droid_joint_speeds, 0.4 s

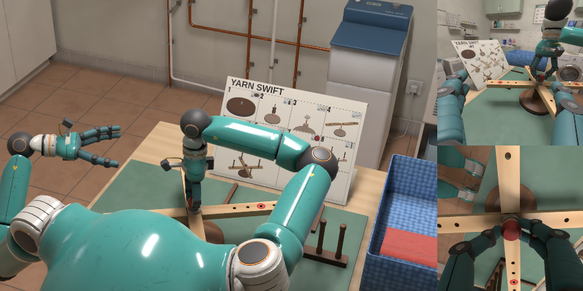R joints 115 37 -65 107 -80 98 -112, 390 26 151, -1 1 -100, 88 47 0, 21, tips 0 -19 145, 12 19 146, -12 18 146. L joints 28 37 40 121 -68 81 -126, 428 267 231, 43 -90 -7, -90 -43 0, 126, tips 0 75 145, 12 -74 147, -12 -74 147. Torso joints 415. Base. Camera -822 -457 1225, 78 27 -57, 34 -94 2

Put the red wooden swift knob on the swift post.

[0.13, 0.03, -0.14, 0.00, 0.08, -0.13, 2.01, 0.95, 0.000, 0.000, 0.000, 0.000, 0.000, 0.000, 0.000, 0.000, 0.000, 0.01, 0.01, 0.01, 0.00, 0.01, 0.00, 0.01, 0.00, 0.000, 0.000, 0.000, 0.000, 0.000, 0.000, 0.000, 0.000, 0.000, -0.002, 0.000, 0.000, 0.000]
